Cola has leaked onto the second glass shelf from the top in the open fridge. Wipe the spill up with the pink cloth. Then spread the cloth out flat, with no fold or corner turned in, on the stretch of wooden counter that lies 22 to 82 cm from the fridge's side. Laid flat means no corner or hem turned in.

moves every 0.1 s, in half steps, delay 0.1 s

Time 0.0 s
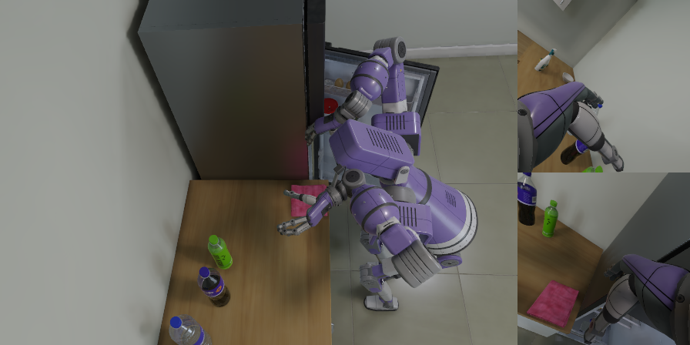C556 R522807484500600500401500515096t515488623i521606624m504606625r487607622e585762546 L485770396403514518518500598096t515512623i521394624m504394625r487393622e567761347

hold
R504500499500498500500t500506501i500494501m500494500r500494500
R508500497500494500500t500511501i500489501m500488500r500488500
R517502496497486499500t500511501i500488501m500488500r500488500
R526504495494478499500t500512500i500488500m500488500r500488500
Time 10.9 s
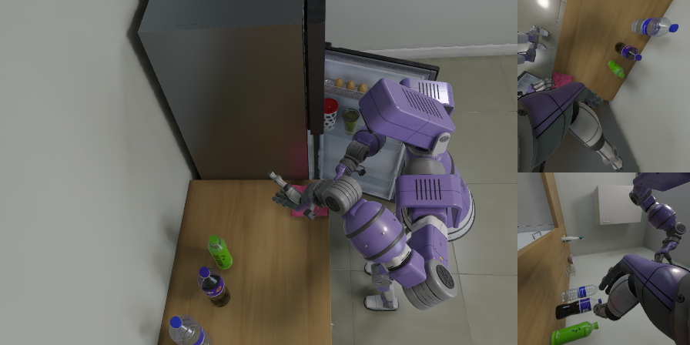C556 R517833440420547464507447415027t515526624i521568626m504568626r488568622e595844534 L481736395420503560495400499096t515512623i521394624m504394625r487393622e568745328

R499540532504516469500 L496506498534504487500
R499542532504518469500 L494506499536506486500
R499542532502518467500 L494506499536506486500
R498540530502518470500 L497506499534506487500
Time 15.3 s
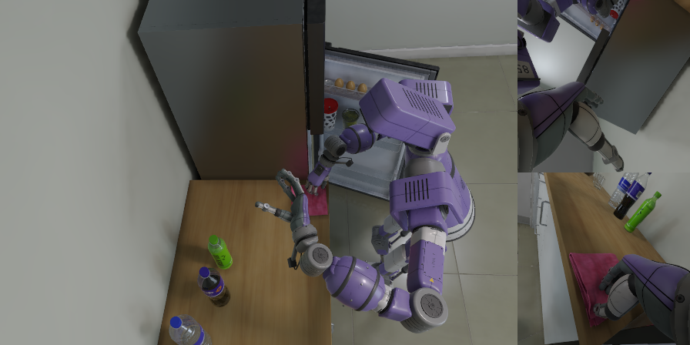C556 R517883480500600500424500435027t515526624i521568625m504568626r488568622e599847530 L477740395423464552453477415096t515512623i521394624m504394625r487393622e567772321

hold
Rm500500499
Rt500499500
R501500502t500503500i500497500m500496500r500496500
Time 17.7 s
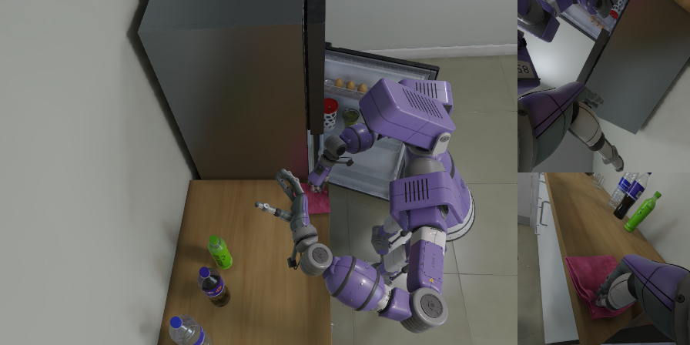C556 R517883480500600500424500435000t516538626i521551626m509553626r487547622e599847530 L477740395423464552453477415096t515512623i521394624m504394625r487393622e567772321

hold
hold
hold
hold
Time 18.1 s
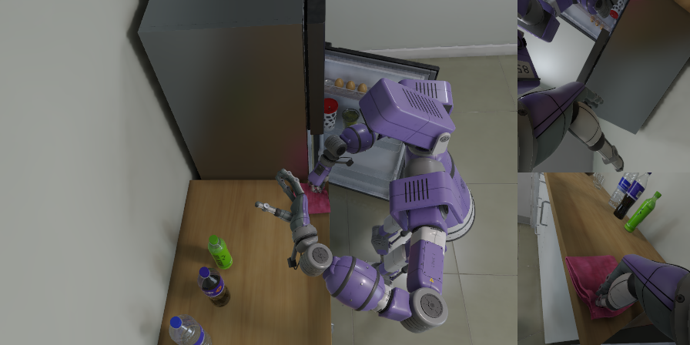C556 R517883480500600500424500435000t516538626i521551626m509553626r487547622e599847530 L477740395423464552453477415096t515512623i521394624m504394625r487393622e567772321

hold
hold
hold
R500498500498500501500
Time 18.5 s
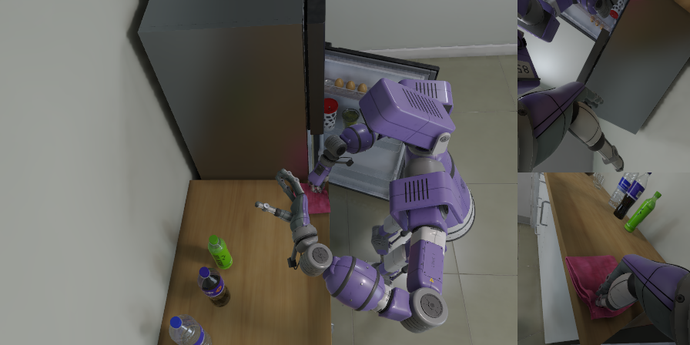C556 R517883480500600500424500435000t516538626i521551626m509553626r487547622e599847530 L477740395423464552453477415096t515512623i521394624m504394625r487393622e567772321

R501484502494502506500
R501470502492504510500
R504456502490504514500
R503450501487504516500
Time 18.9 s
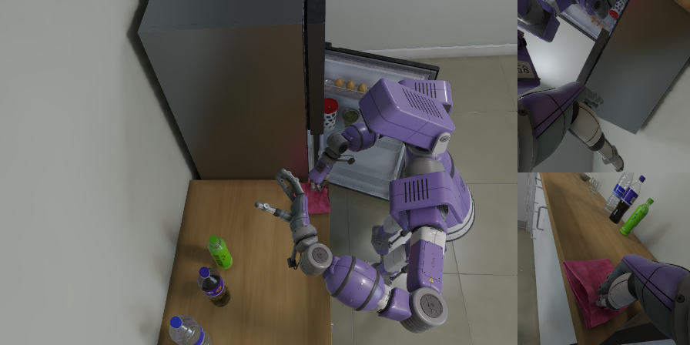C556 R517879480495600496423494437000t516538626i521551626m509553626r487547622e601846531 L477740395423464552453477415096t515512623i521394624m504394625r487393622e567772321

R501458502488504515500
R501470502492504510500
R501484502
hold
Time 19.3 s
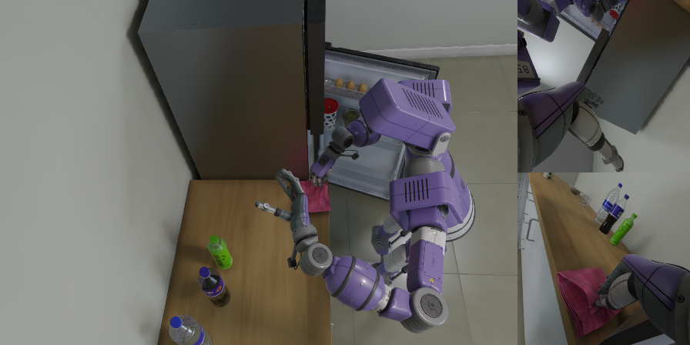C556 R517871480486599490422483439000t516538626i521551626m509553626r487547622e606845533 L477740395423464552453477415096t515512623i521394624m504394625r487393622e567772321

hold
Lm500501500r500501500
R500498500499502503500 L500500500503500498500t500494501i500506501m500506500r500506500
R503496501499504506500 L500502500508498495500t500489501i500511501m500512500r500512500
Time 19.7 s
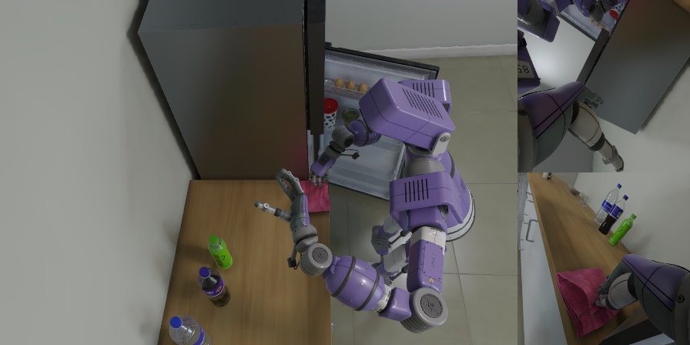C556 R517870480486598490422483440000t516538626i521551626m509553626r487547622e606845533 L477740395423464552453477415096t515512623i521395624m504394625r487394622e567772321

R504490502499508510500 L502506499514496488500t500488501i500512501m500512500r500512500
R507486503498512516500 L502506499519494485500t500487500i500512500m500512500r500512500
R508484502499516520500 L502508499524492482500t500488500i500511500m500512500r500512500
R509482503498518523500 L502508499529490479500t500488500i500510500m500512500r500512500
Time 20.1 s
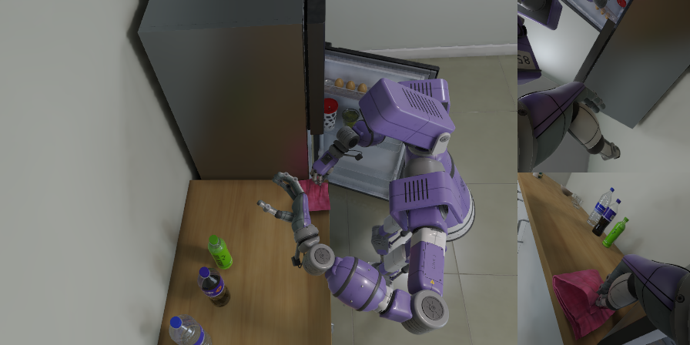C556 R518868481477597489420475445000t516538626i521551626m509553626r487547622e611845532 L477741395418465546454491411070t515496624i521411626m504410625r488410622e568774320

R508480505498520523500 L503508498531490478500t500494500m500507500r500507500
R508480505498520523500 L502508496531492478500t500489500i500505500m500502500r500505500
R509480503499520524500 L501510497531492478500t499500500i500501500m500502500r500502500
R509480503499518524500 L501508497529492479500t500497500i500504500m500504500r500503500
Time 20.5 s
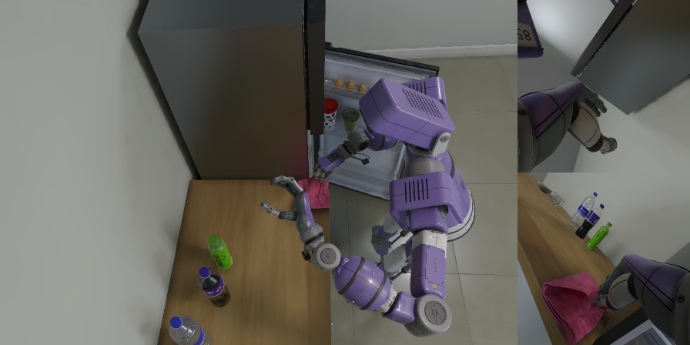C556 R519864482460592492419461457000t516538625i521551626m509553626r487547622e623846525 L477743394410471533461517410050t515484625i521420626m504419625r488420622e571780319

R509480503499518524500 L501506497531490478500t501487498i500509499m500506499
R508480505498520523500 L501506497531490478500t500499500i500502500m500502500
R508482509498520523500t506545473 L501508497530490476500t500502500i500499500
R509482513498520523500 L501510497530490476500
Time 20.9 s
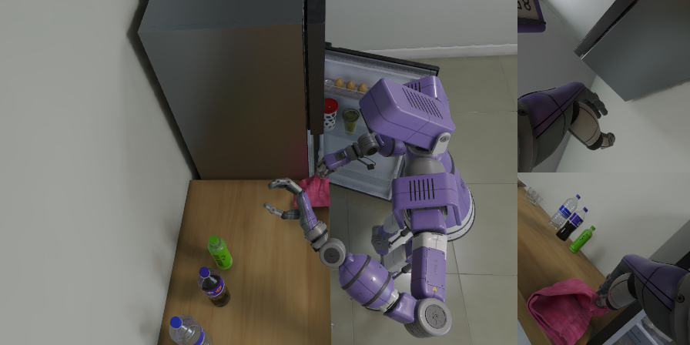C556 R520859483445584498421447469000t515538625i521551626m509553627r487547622e634847513 L477745393404479521472542414040t515479624i521425625m504423625r488422622e573786320

R510482529497520521500 L502510499531492478500
R510484544497520517500 L502508499529492479500
R509486561494520513500 L501510497528494477500
R509488573493520512500 L502516492527496475500
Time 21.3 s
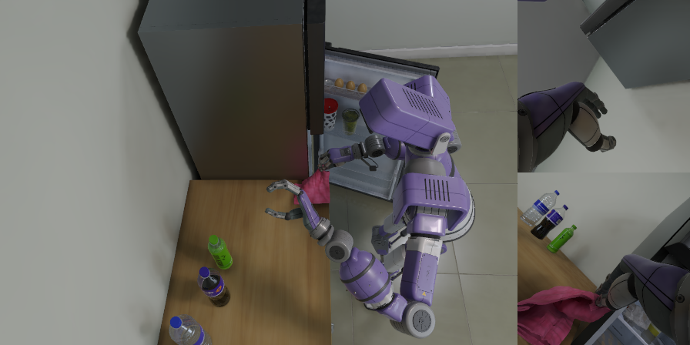C556 R522855490434575504426436481000t515539625i521551626m509553627r487547622e644844504 L477747392401492512486563424045t515483624i521423625m504423625r488422622e568804325

R510488582492520513500 L502526482525500472500
R510488584492522513500 L502534475524502470500
R503488582492522510500 L504542469521506470500
R495490580494520509500 L504548466520510468500
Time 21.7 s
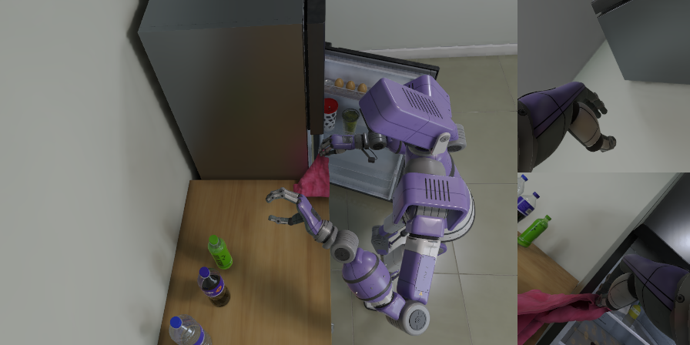C556 R523852507429570510430429496000t515539625i521551626m509553627r487547622e648841504 L478754388401510512500577437045t515483624i521423625m504423625r488422622e567814329

R482490574496518505500 L503550465518512469500e553488482
R469490573497520502500 L503552465519512466500e549488484
R458490571496520501500 L502552463519510466500e544490488
R452490570496518501500 L502552463519510466500e536496493
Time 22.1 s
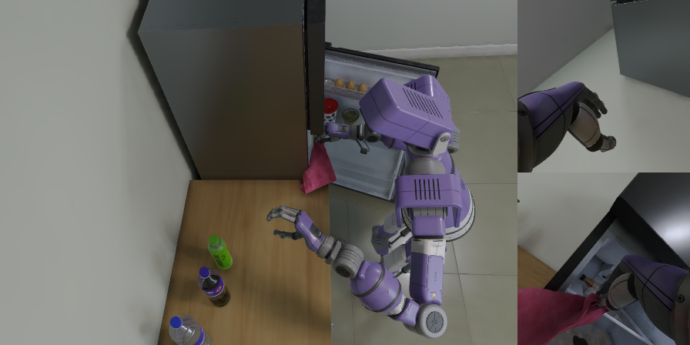C556 R518850523429568517432427508000t515539625i521551626m509553627r487547622e644844504 L479765381407530523514584447045t515483624i521423625m504423625r488422622e578812326

R451490568496518501500 L502552463519510466500
R450490569496518501500 L502552463519512466500
R450492566497518499500 L501552466518512469500
R450490566497518499500 L501552466520512468500
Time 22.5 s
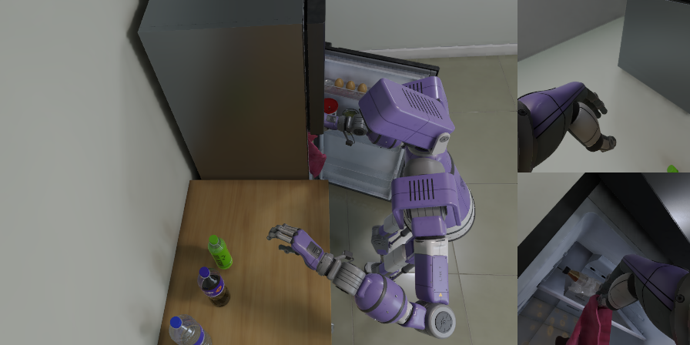C556 R508848537431569523434427519000t515539625i521551626m509553627r487547622e629851505 L480777374419546535530585457045t515483624i521423625m504423625r488422622e584814326

R456492560497516499500e434512517 L502546470517510472500
R462492551497512499500e445504522 L503540472514510474500
R472494537497510499500e462502515 L501528480510506482500
R482498524e473504506 L500520486506504487500
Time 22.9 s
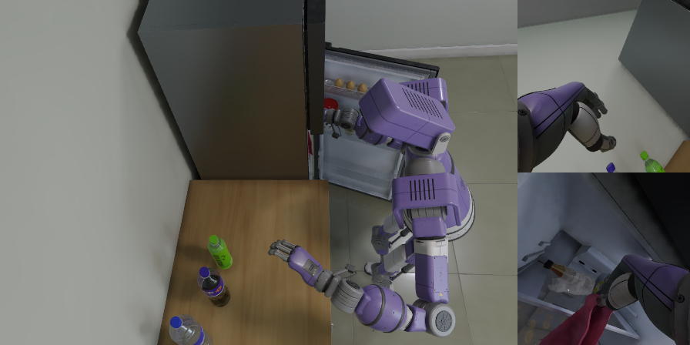C556 R499847549434569528436428527000t515539625i521551626m509553627r487547622e616854508 L481786368432556547543583464045t515483624i521423625m504423625r488422622e585817328

R493500512500504500500e487502499 L500510493503502493500
Re496502498 L501502497
hold
hold
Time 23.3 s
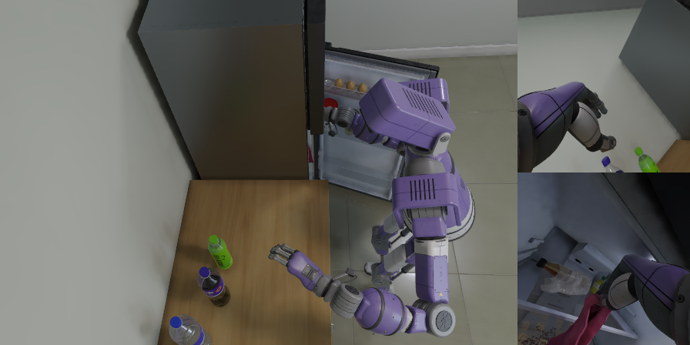C556 R498846551434569530437428529000t515539625i521551626m509553627r487547622e612854509 L481788367434557549546582466045t515483624i521423625m504423625r488422622e585818328

hold
R500504500 L498506501
R502516499e502508499 L497516499499500498500e493520507
R502528499501500497500e503520501 L497526499e487540513
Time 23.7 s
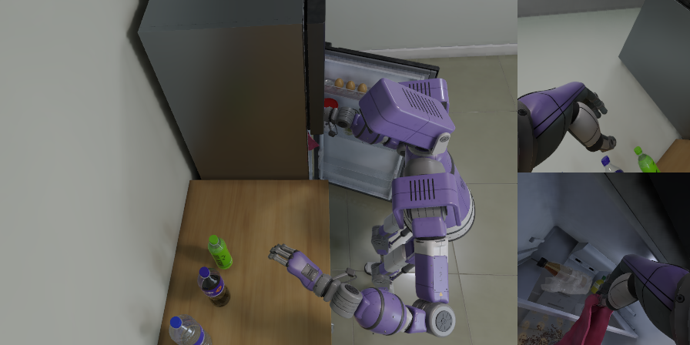C556 R498847551434569530437428529000t515539625i521551626m509553627r487547622e612854509 L481789367434558549546582465045t515483624i521423625m504423625r488422622e585818328

R502538499e501530502 L497536499501500497500e484554515
R500540500e499538503 L498540501e485562517
R500546500500500500500e501544502 L498546501500500500500e485568517
R500554500e500548500 L500554500e488574518
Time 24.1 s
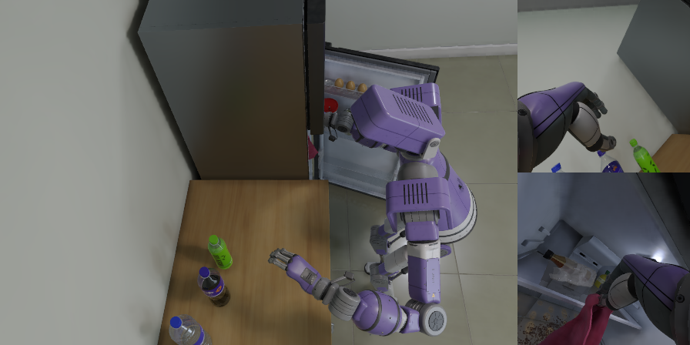C556 R498856551436571530435429529000t515539625i521551626m509553627r487547622e613860509 L480797367435559549548581465045t515483624i521423625m504423625r488422622e583828331

R500550500e500548500 L502552499e489568517
R500544500e500546500 L503546501e490560511
R500540500e499546503 L501542502e490556507
R500538500e499544503 L500536500e489552505
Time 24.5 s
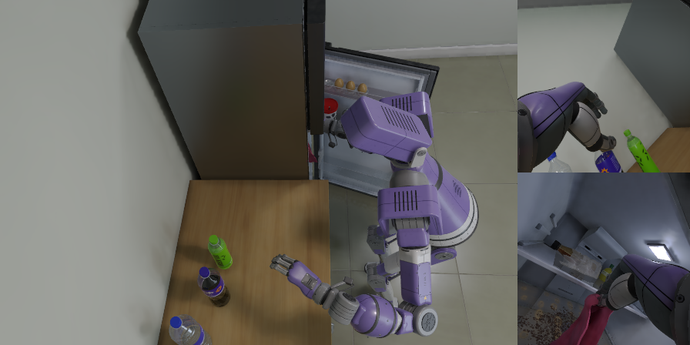C556 R498867551436571530435429529000t515539625i521551626m509553627r487547622e613870509 L481808367435559548548581465045t515483624i521423625m504423625r488422622e581842334

R500542500e499544503 L500542500e492552505
R500540500e498544501 L502542499e493552507
R500540500e498544501 L500540500e493550504
R500540500e500542500 L500540500e493550504
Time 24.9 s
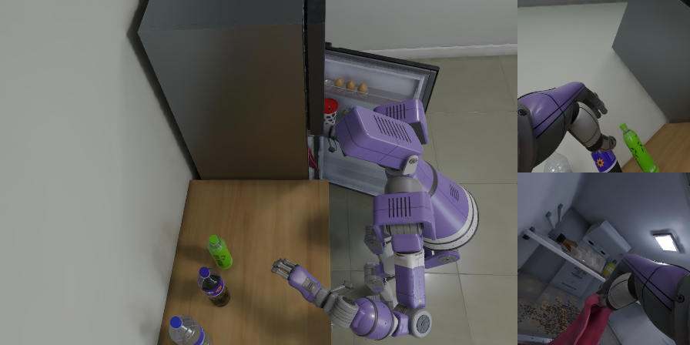C556 R498875551436571530435429529000t515539625i521551626m509553627r487547622e613879509 L481817367435559548548581465045t515483624i521423625m504423625r488422622e579853336

R498540501e498542501 L500540500e494548506
R498538501e498540501 L502538499e494548506
R500538500499500503500e500540500 L500538500501500502500e496546505
R500542500e502540499 L500542500e497548507
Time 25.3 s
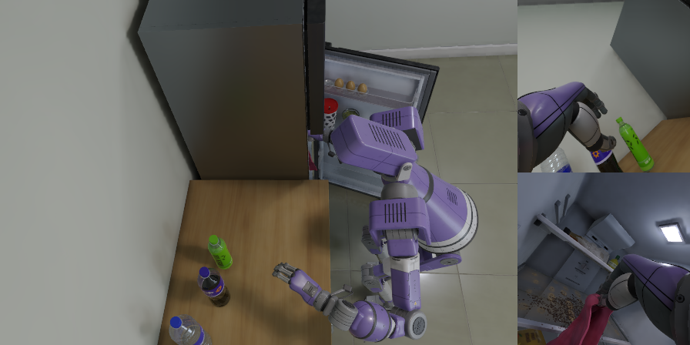C556 R498883551436570530436429529000t515539625i521551626m509553627r487547622e613888510 L481825367435559548547581465045t515483624i521423625m504423625r488422622e577863337

R500540500e500540500 L500540500e494548506
R500542500e500540500 L500542500e494548506
R500540500e500538500 L500542500e496546505
R500542500e500538500 L500542500e496546505
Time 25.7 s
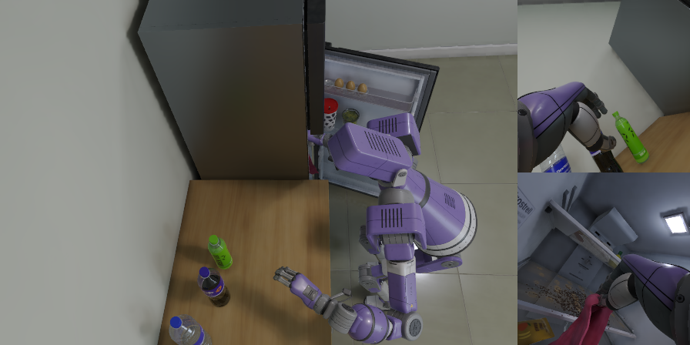C556 R498892551435570529436429529000t515539625i521551626m509553627r487547622e613896510 L481834367435558549547581466045t515483624i521423625m504423625r488422622e576873338

R500542500e499540498 L500542500e494548506
R497544499e499540498 L500544500e494550509
R497544499e499540498 L500544500e495550508
R500542500e502538499 L500542500e495548508
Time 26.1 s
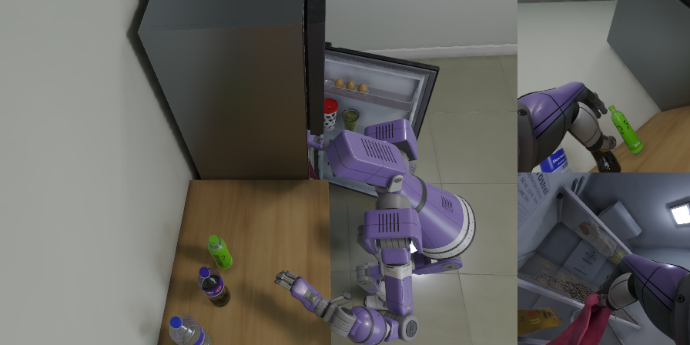C556 R498901551435570529436429529000t515539625i521551626m509553627r487547622e613904509 L481842367435558549547581466045t515483624i521423625m504423625r488422622e575883339

R501542502e502538499 L500542500e494550509
R500536500e500538500 L500536500e493546507
R500528500e499538503 L500528500498500501500e491540501
R500520500e499528503 L502520499e491532501
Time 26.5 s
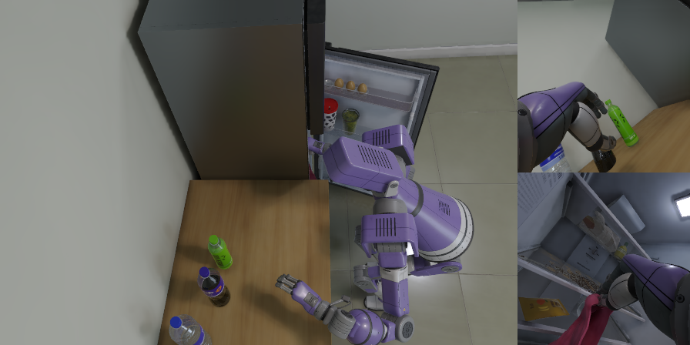C556 R498909551435570529436428529000t515539625i521551626m509553627r487547622e613912509 L481851367435558549547581466045t515483624i521423625m504423625r488422622e574893341

R500508500501500502500e500514500 Le493518504
Re500502500
hold
hold
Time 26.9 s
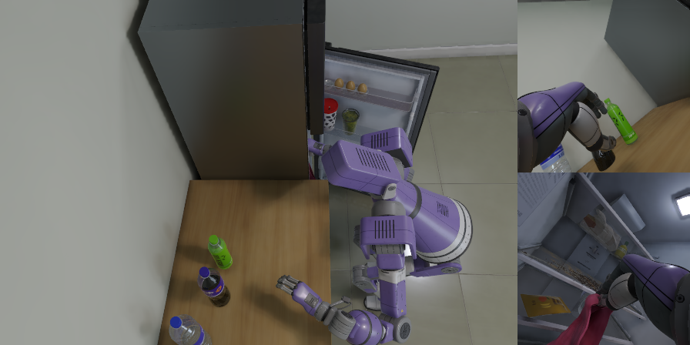C556 R498910551434569530437428529000t515539625i521551626m509553627r487547622e613916510 L481852367434558548546581465045t515483624i521423625m504423625r488422622e572897341

hold
hold
hold
hold
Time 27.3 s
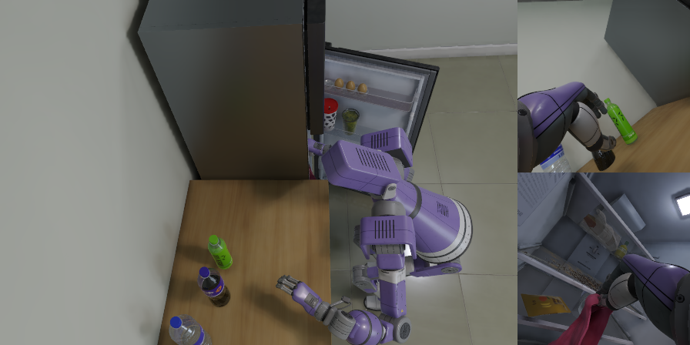C556 R498911551434569530437428529000t515539625i521551626m509553627r487547622e613916510 L481852367434558548546581465045t515483624i521423625m504423625r488422622e572897341

hold
L501502502501500502500
hold
L500500500
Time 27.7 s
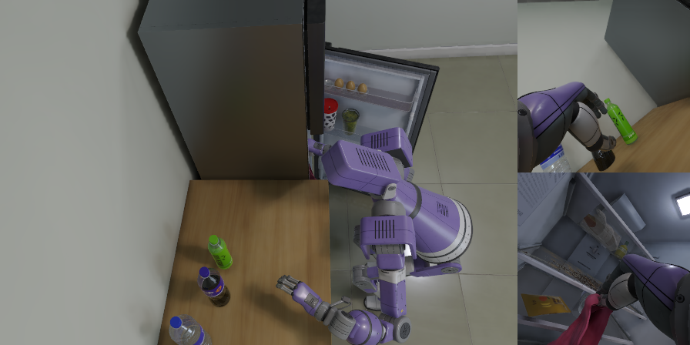C556 R498911551434569530437428529000t515539625i521551626m509553627r487547622e613916510 L481852367434557549546582466045t515483624i521423625m504423625r488422622e572897341

hold
hold
hold
hold
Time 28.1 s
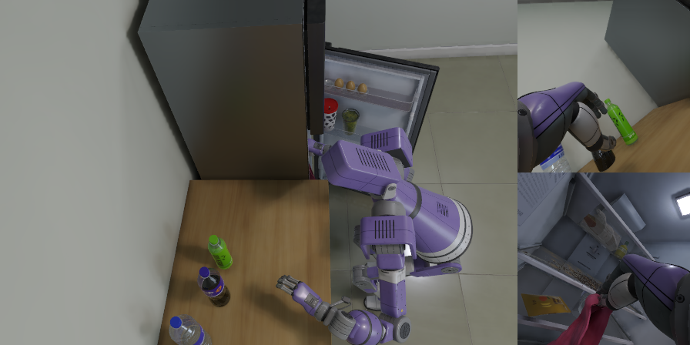C556 R498911551434569530437428529000t515539625i521551626m509553627r487547622e613916510 L481852367434557549546582466045t515483624i521423625m504423625r488422622e572898341

hold
hold
hold
hold
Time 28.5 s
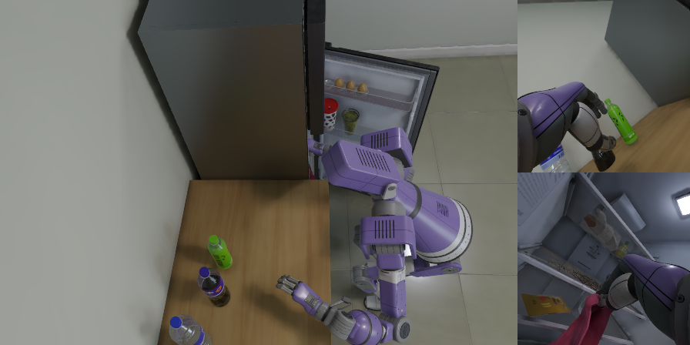C556 R498911551434569530437428529000t515539625i521551626m509553627r487547622e613916510 L481852367434557549546582466045t515483624i521423625m504423625r488422622e572898341

hold
hold
hold
hold
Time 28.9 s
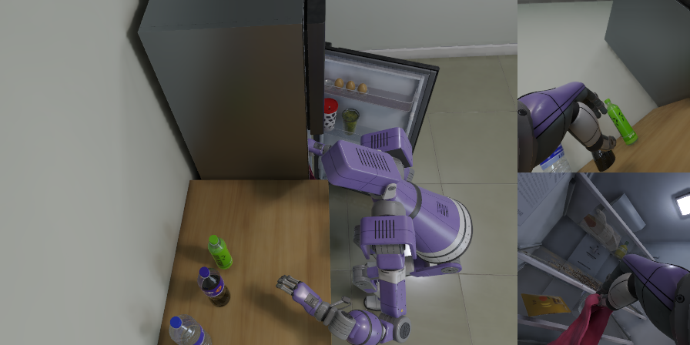C556 R498911551434569530437428529000t515539625i521551626m509553627r487547622e613916510 L481852367434557549546582466045t515483624i521423625m504423625r488422622e572898341

hold
hold
hold
hold
